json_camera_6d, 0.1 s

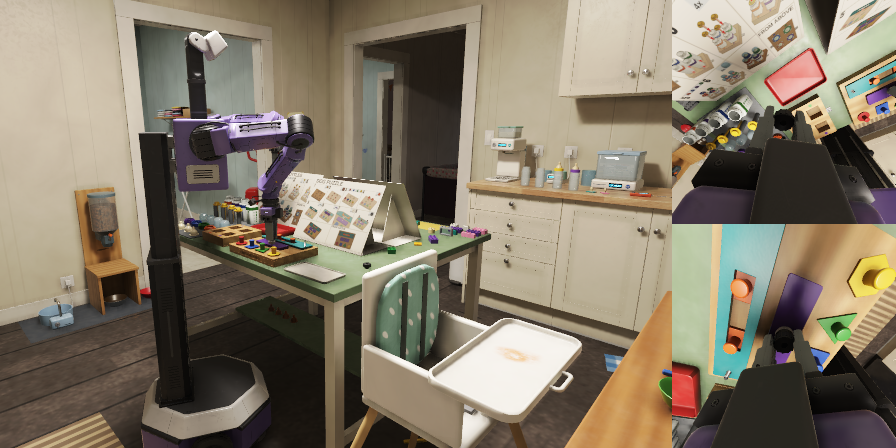R -256 49 1710, 0 97 23, -25 22 -94, 29. L -285 -274 2036, 0 98 22, 3 22 -97, 29. Base. Camera 504, 0 -97 -22
{"right": {"position": [-0.256, 0.049, 1.710], "rotation": [0.969, 0.055, -0.241, -0.248, 0.219, -0.944], "gripper": 0.029}, "left": {"position": [-0.285, -0.274, 2.036], "rotation": [1.000, -0.008, 0.029, 0.030, 0.221, -0.975], "gripper": 0.029}, "base": [0.000, 0.000, 0.000]}

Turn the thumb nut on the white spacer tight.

{"right": {"position": [-0.255, 0.049, 1.710], "rotation": [0.966, 0.057, -0.253, -0.259, 0.218, -0.941], "gripper": 0.021}, "left": {"position": [-0.285, -0.274, 2.036], "rotation": [1.000, -0.008, 0.029, 0.030, 0.221, -0.975], "gripper": 0.021}, "base": [0.000, 0.000, 0.000]}
